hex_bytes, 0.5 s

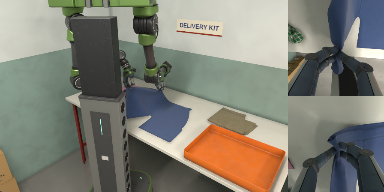R 120 793 1791, 0 100 0, 74 0 -68, 1, tips 0 -6 146, 12 13 146, -12 13 147. L -125 650 1520, 0 100 0, 74 0 -67, 0, tips 0 10 144, 12 -3 146, -12 -4 147. Base. Camera 1704, -1 43 90, 100 2 0

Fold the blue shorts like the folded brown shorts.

7FB80B7FC802801800FFF8008008008008008008008008007FA80C7FE802802800FFF8008008008008008008008008005EB408801
